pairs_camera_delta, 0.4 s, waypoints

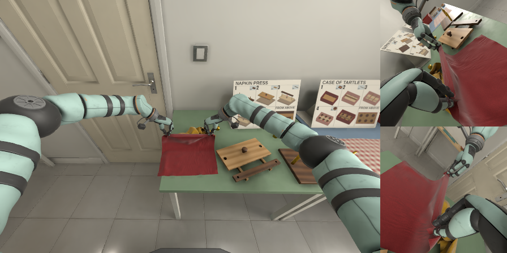R 99 32 645, 0 75 67, -97 -17 19, 0, tips 11 32 106, 20 39 105, 6 43 107. L -115 34 644, 0 74 67, -96 19 -21, 0, tips 13 -34 105, 21 -44 106, 5 -44 106. Base. Head 0 34. Camera 572, 0 -74 -67

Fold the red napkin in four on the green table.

R: position x=+1 y=+47 z=-20 rotation rx=-0.5 ry=-7.0 rz=-16.4 thumb thumb_x=+2 thumb_y=+12 thumb_z=-4 index index_x=-2 index_y=-5 index_z=-2 middle middle_x=-1 middle_y=-8 middle_z=-4 | L: position x=+1 y=+51 z=-25 rotation rx=-1.3 ry=+5.6 rz=+14.4 grip=+1 thumb thumb_x=+1 thumb_y=-9 thumb_z=-3 index index_x=-2 index_y=+6 index_z=-2 middle middle_x=+0 middle_y=+6 middle_z=-3 | base forward=+0 left=+0 turn_left=+0.0 | head pan=+0.0 tilt=-0.2
